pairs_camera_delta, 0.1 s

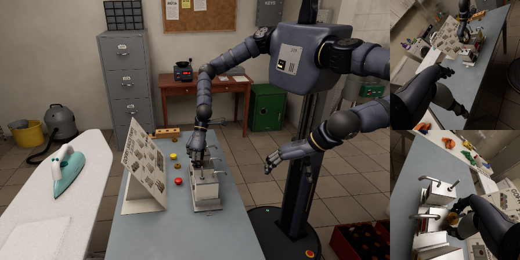R 20 142 1159, 2 88 47, -37 45 -81, 39, tips 15 20 124, 24 74 126, 6 74 125, -10 40 65, -21 39 60. L 288 131 778, 2 89 46, 86 22 -46, 96, tips 15 12 123, 21 -106 124, 4 -106 125, -13 -107 122, -28 -104 102. Base. Camera 807, -2 -89 -46

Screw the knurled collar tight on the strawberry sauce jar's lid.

R: position x=-1 y=+0 z=-1 rotation rx=-0.6 ry=-13.5 rz=-7.4 grip=-1 thumb thumb_x=-1 thumb_y=-1 thumb_z=+0 index index_x=+0 index_y=+0 index_z=+0 middle middle_x=+0 middle_y=+0 middle_z=+0 ring ring_x=+0 ring_y=+0 ring_z=+1 little little_x=+0 little_y=+0 little_z=+0 | L: position x=+0 y=+0 z=+0 | base forward=+0 left=+0 turn_left=+0.0
